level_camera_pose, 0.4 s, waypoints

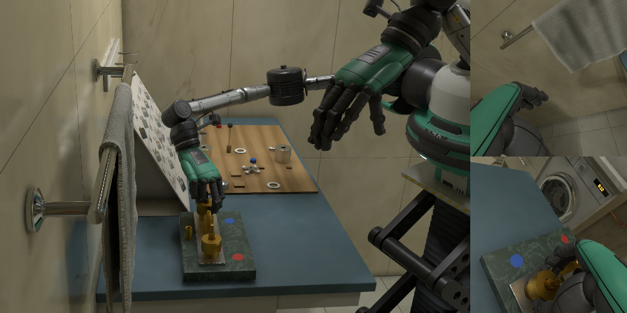R -38 595 1094, 0 100 0, 64 0 -77, 37, tips 15 20 125, 24 72 126, 6 72 125, -10 41 66, -21 39 60. L 182 268 733, 0 100 0, 89 0 45, 96, tips 15 12 123, 21 -106 124, 4 -106 125, -13 -107 122, -28 -104 102. Base. Camera 669, 2 39 92, 100 -5 0
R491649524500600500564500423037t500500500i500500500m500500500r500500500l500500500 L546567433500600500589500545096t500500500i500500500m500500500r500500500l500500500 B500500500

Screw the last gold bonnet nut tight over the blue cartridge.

R491649524500600500502500400020t501515497i499491498m500494498r500500495l501501495
